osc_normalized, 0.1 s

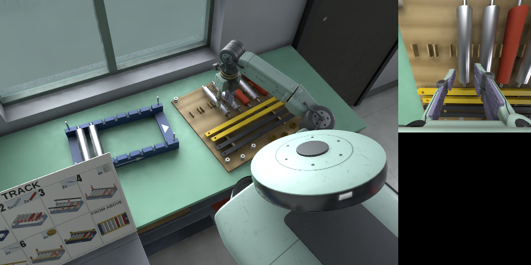R 643 -253 70, 0 1 -100, -5 -100 -1, 39. Base. Camera 34 403 1083, 44 -39 -81, -60 -79 5

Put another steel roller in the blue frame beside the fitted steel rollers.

[-0.001, -0.001, -0.027, 0.000, 0.000, 0.000, 0.35, 0.000, 0.000, 0.000]
